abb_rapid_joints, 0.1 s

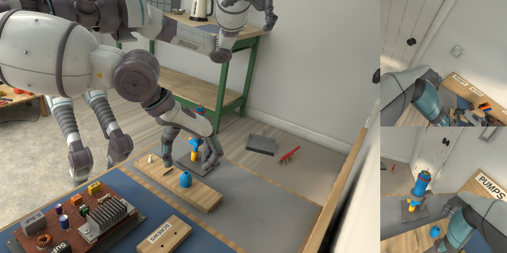R joints 136 37 -105 91 101 -44 -5, 839 -46 92, -1 0 -100, 57 82 0, 70, tips 21 11 153, 34 103 155, 9 101 154. L joints 76 61 2 126 77 -81 104, 667 300 401, 36 -84 -40, -83 -48 27, 119, tips 21 14 152, 30 -130 154, 6 -130 154. Torso joints 289. Camera 1217 -395 488, -64 58 -50, 64 77 8
T_ROB_R: MoveAbsJ [135.9,37.4,-105.1,91.0,101.1,-44.4,-4.6], vmax, fine, tool0;
T_ROB_R: g_MoveTo 70.0;
T_ROB_R: Set_thumb [20.9,11.3,153.4];
T_ROB_R: Set_index [33.9,102.7,154.8];
T_ROB_R: Set_middle [8.8,100.9,154.4];
T_ROB_L: MoveAbsJ [76.3,61.2,1.9,125.8,77.3,-81.3,103.9], vmax, fine, tool0;
T_ROB_L: g_MoveTo 119.0;
T_ROB_L: Set_thumb [21.4,13.5,151.9];
T_ROB_L: Set_index [29.9,-129.6,153.6];
T_ROB_L: Set_middle [5.8,-130.1,154.5];
Set_torso [289.2];

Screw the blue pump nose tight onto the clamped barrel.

T_ROB_R: MoveAbsJ [135.9,37.4,-106.0,91.5,99.6,-43.2,-3.3], vmax, fine, tool0;
T_ROB_R: g_MoveTo 68.5;
T_ROB_R: Set_thumb [21.3,13.0,153.4];
T_ROB_R: Set_index [33.5,102.6,154.8];
T_ROB_R: Set_middle [8.8,101.6,154.4];
T_ROB_L: MoveAbsJ [76.2,61.2,1.9,125.9,77.2,-81.3,103.9], vmax, fine, tool0;
Set_torso [290.1];
